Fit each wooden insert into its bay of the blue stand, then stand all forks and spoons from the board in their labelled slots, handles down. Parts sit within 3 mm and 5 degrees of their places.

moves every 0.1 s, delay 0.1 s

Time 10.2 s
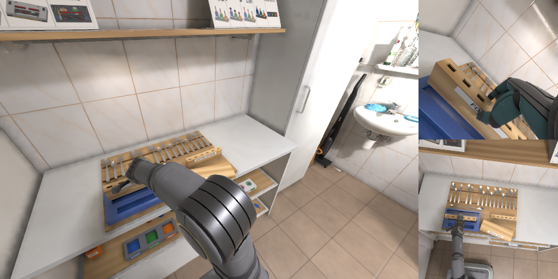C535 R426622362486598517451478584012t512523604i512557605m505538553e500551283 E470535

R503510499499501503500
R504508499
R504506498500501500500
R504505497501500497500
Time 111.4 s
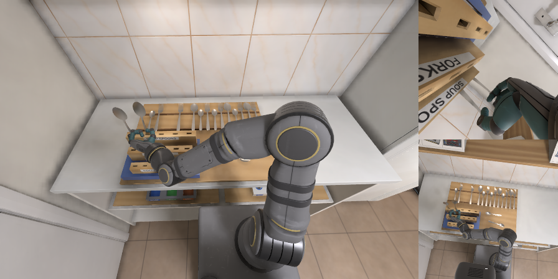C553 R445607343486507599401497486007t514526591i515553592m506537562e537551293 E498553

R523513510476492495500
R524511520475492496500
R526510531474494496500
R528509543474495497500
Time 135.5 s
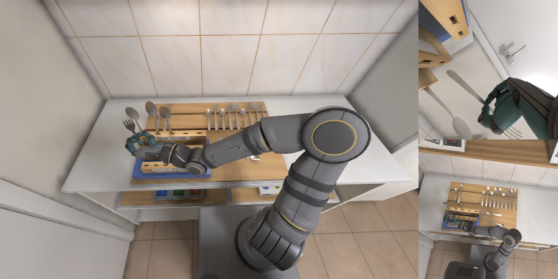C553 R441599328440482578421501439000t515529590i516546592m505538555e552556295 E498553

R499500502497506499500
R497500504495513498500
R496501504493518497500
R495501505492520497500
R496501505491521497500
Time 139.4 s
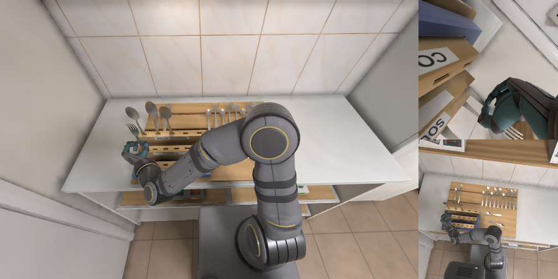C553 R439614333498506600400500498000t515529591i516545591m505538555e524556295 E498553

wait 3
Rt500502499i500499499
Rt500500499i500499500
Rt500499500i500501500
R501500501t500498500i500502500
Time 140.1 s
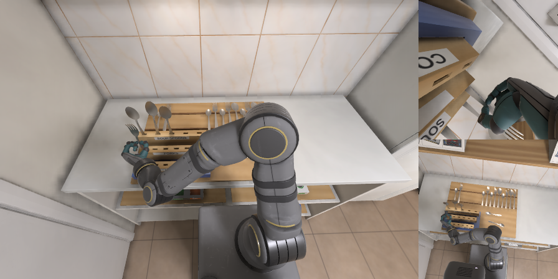C553 R439614333498506600400500498001t514528591i516546591m505538555e524556295 E498553

Rt501497500i500503500
Rt500496500i499506500m500500501
Rt500498500i499506500m500499504
Rm500499506
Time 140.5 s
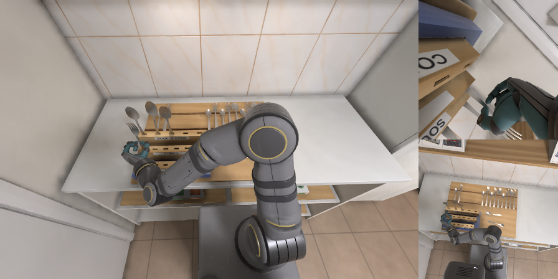C553 R439614333498506600400500498005t515526591i516549591m505538555e524556295 E498553

Rt500501500m500500505
Rm500500504
hold
hold
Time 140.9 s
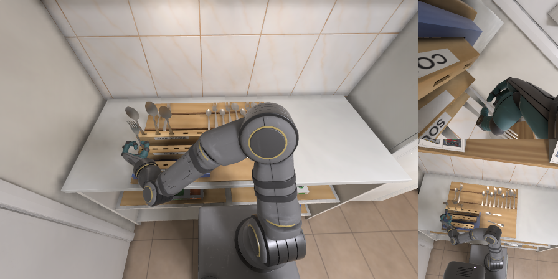C553 R439614333498506600400500498007t514525591i515553591m505537561e524556295 E498553

R501499497e500501503
R501499494
R502500486
R502500481
R502500483
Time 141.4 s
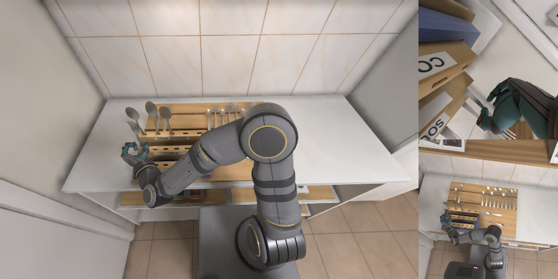C553 R439614332498506600400500498007t514526591i515553591m505537562e524556295 E498553

hold
hold
hold
hold
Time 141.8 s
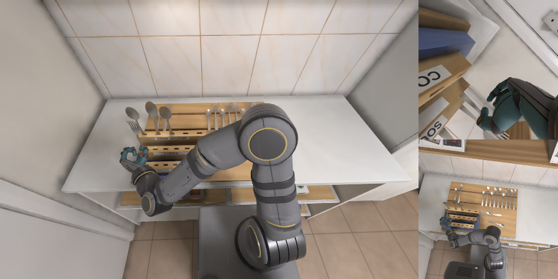C553 R438614329498506600400500498007t514526591i515553591m505537562e522556297 E498553

B500501500
B500510500
B500525500
B500540500
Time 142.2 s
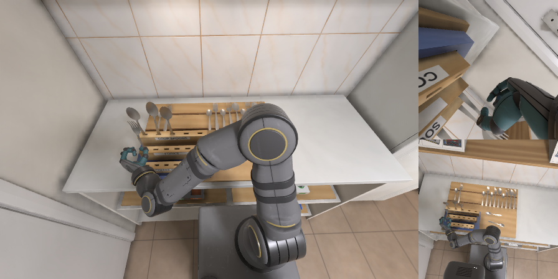C553 R436614329498506600400500498007t514526591i515553591m505537562e521556296 E498553

B500545500
B500540500
B500526500
hold
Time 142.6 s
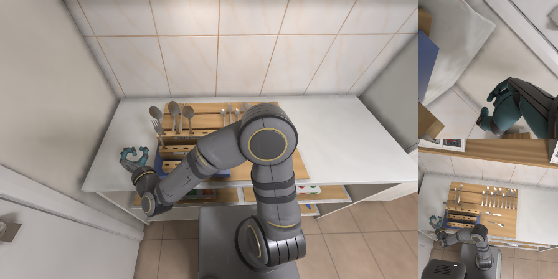C553 R441614329499506600400500499007t514526591i515553591m505537562e527555295 E498553

hold
hold
hold
hold
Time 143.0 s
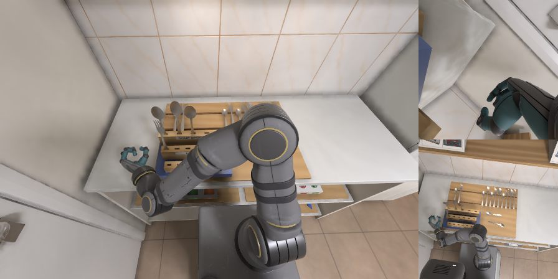C553 R442613329499506600400500499007t514526591i515553591m505537562e526555296 E498553

hold
hold
R499491508497500502500
R496482515495499505500
R491465524490498509500
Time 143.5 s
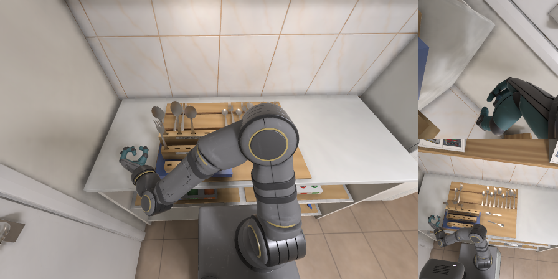C553 R442612330499507600400499499007t514526591i515553591m505537562e527555296 E498553

R486452529487496512500e527486480
R485441533484494514500e530486478
R485436535483492515500e530490483
R488435539482490515500e529495492
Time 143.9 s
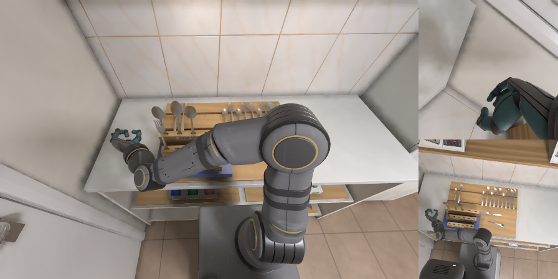C553 R433600338493520598401487496007t514526591i515553591m505537562e529551289 E498553

R492436541482488515500e528500503
R498440545482487514500e527505511
R503445548482486513500e522507515
R510455551481485511500
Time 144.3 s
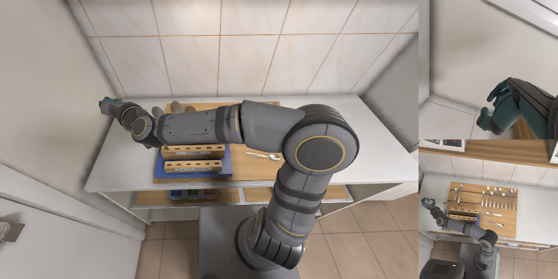C553 R434581351478537590405471489007t514526591i515553591m505537562e542550289 E498553

R516466553480485508500
R524481555479485505500
R530494554478486502500
R535510552478487498500
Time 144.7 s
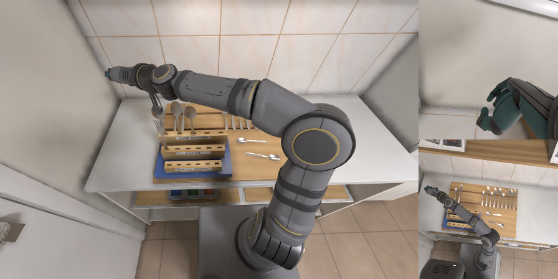C553 R438572367462552576410460483007t514526591i515553591m505537562e544551292 E498553

R539525549477489494500
R539541544478492490500
R538552539478495487500
R536559534479497485500
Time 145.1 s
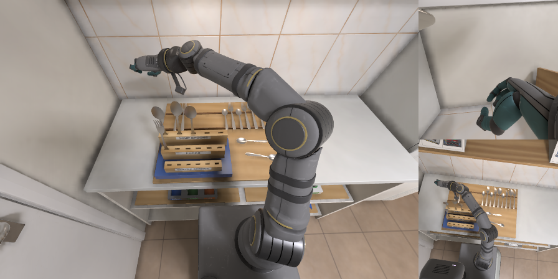C553 R449579381457570557410460482007t514526591i515553591m505537562e541555299 E498553

R533562529479498484500
R531565526479500484500
R528567522480501484500
R525569519480502484500
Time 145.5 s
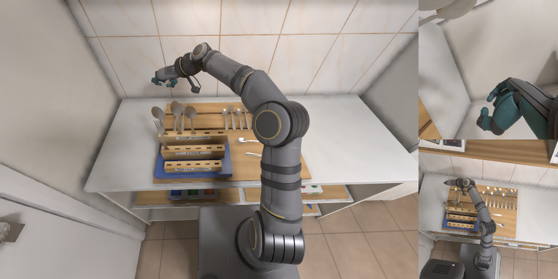C553 R459599390469587539405472488007t514526591i515553591m505537562e538563309 E498553

R523570516480502484500
R520571514480502484500
R518572512480502485500
R513568509482502488500
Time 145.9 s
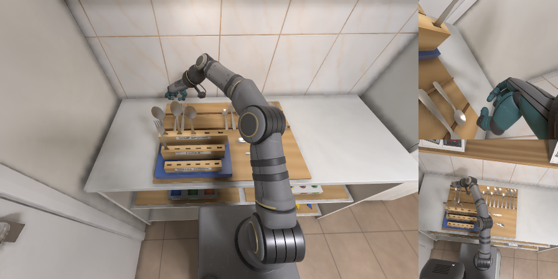C553 R467621394485597519401486494007t514526591i515553591m505537562e534574318 E498553

R509562506485502491500
R505550503490501495500
R503537501
R502522500498500499500
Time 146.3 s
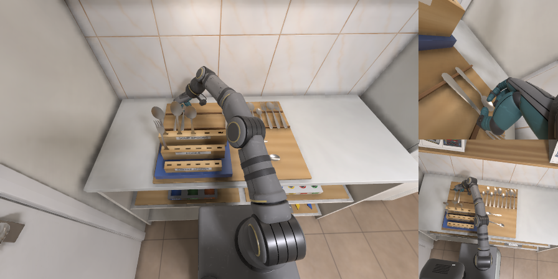C553 R465640394494600504400495497007t514526591i515553591m505537562e523590324 E498553

hold
R501503500
hold
hold
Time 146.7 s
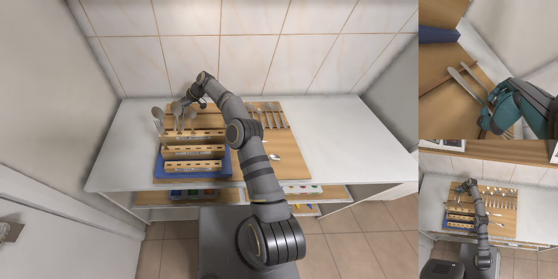C553 R470644396495600503400495497007t514526591i515553591m505537562e527592326 E498553

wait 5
R501502499t500504500i500495500
R501505499
hold
Rt500503500i501495500
Ri501495500
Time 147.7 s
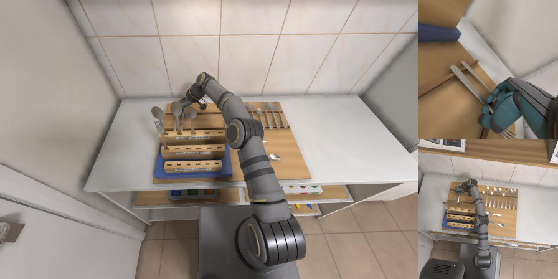C553 R470645396495600503400495497001t515529591i515549592m505537562e527592326 E498553

Rt500499499i500499499
Rt500501498i500498498m500500498
Rm500500497
Rt501504499i501497499
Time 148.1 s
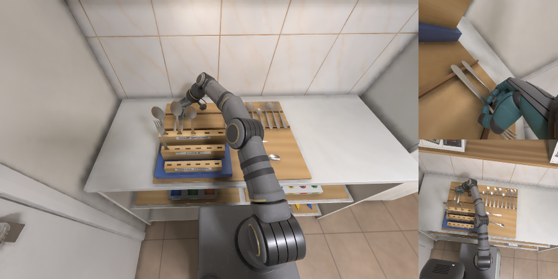C553 R470645396495600503400495497001t514529590i515548591m505537562e528592326 E498553

Rt501503499m500500497
hold
Rm500500497
Ri500497499
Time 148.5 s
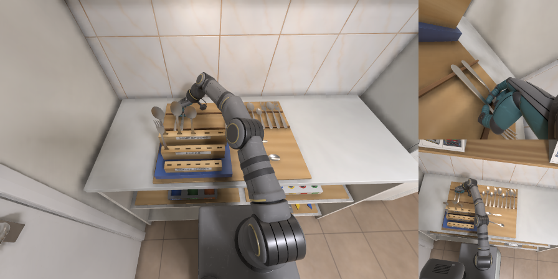C553 R470645396495600503400495497000t515530590i516547591m505537557e528592326 E498553

R500497500m500500498
R500493500
R501486500
R501480500
R501475500
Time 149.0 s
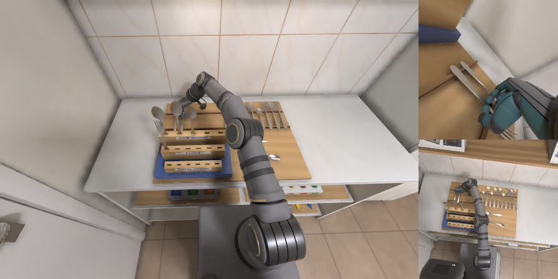C553 R465644394495600503400495497000t515530590i516547592m505537556e522593324 E498553

R501474500
R501480500
hold
hold
